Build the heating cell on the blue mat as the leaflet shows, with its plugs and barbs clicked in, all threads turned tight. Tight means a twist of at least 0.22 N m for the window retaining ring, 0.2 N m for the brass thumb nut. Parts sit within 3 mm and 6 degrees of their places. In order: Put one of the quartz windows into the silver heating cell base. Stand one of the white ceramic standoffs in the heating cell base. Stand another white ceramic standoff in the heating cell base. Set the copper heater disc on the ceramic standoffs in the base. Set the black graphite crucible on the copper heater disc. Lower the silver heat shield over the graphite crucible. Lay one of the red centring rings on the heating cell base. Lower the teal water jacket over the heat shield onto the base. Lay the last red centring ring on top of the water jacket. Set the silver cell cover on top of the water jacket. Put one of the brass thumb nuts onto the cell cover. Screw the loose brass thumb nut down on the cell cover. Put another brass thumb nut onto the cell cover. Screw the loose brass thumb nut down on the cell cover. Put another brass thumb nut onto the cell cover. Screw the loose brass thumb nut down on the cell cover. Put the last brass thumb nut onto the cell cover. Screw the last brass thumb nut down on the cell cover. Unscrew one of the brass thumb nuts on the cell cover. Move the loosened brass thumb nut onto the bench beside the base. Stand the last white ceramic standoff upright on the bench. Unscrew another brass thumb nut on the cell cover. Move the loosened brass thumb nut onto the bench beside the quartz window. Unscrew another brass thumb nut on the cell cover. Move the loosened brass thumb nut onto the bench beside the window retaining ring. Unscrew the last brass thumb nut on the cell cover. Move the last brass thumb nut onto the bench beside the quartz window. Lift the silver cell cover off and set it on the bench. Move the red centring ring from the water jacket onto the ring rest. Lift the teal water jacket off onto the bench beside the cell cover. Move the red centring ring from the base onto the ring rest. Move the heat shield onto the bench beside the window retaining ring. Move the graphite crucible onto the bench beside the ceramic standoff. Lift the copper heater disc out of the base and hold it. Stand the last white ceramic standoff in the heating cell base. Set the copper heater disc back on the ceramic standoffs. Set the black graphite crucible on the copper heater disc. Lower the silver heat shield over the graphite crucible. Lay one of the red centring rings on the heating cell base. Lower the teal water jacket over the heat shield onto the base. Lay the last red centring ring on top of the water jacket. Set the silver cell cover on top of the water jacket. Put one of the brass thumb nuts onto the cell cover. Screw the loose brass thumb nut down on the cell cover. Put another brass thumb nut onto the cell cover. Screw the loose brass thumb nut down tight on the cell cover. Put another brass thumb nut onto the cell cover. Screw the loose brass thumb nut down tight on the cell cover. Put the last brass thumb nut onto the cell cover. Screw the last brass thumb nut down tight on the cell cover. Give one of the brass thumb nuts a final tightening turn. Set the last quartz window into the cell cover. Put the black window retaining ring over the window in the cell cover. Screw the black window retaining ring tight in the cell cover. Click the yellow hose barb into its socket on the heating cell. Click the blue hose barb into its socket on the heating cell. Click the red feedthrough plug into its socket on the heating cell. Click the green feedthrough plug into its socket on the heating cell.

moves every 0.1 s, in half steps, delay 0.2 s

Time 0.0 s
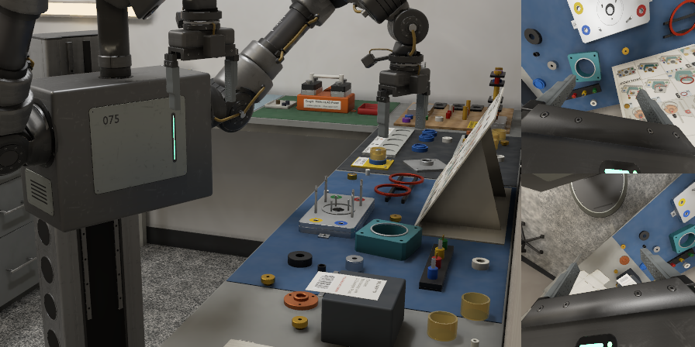C516 R476561568500600500576500565110e415492540 L575586623500600500576500565110e544510678

hold
B500500503
B500500513
B500500526
L500500504 B500500539
B500500549
R501500503 B500500558
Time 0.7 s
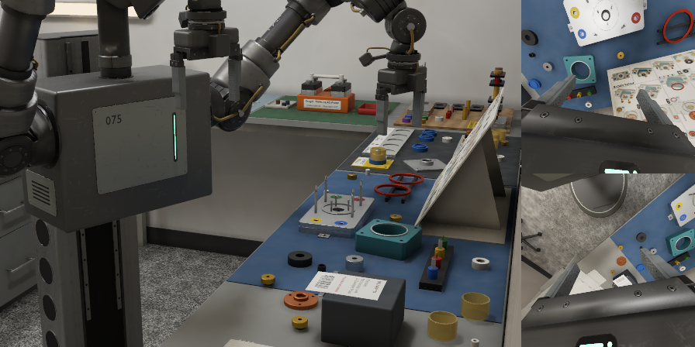C516 R480561572500600500571500570110e421492540 L575586634500600500571500570110e540510686

L499500502 B500500565
B500500572
B500500575
B500500575
B500500575
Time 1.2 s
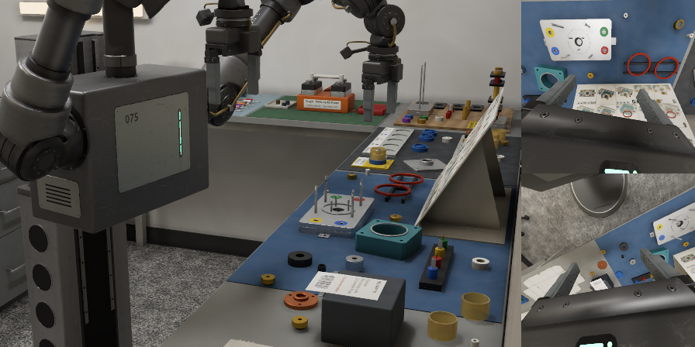C516 R492561588500600500551500586110e443492542 L568586673500600500551500586110e520510715

L498498499 B500500573
B500500566
B500500559
B500500551
L501500498 B500500540
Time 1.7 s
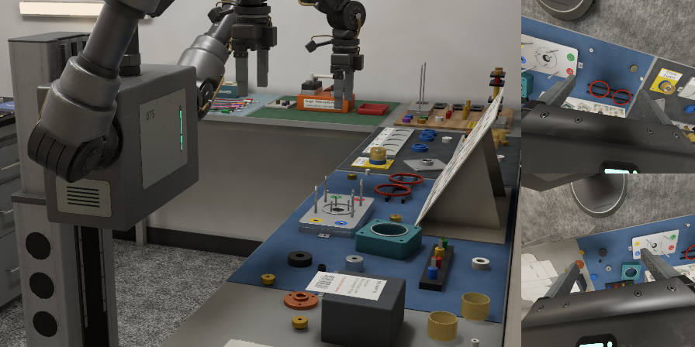C516 R498561608500600500527500596110e463492551 L550586709500600500527500596110e493510738

L501500498 B500500527
L502500496 B500500516
R500500496 L502498494
hold
hold
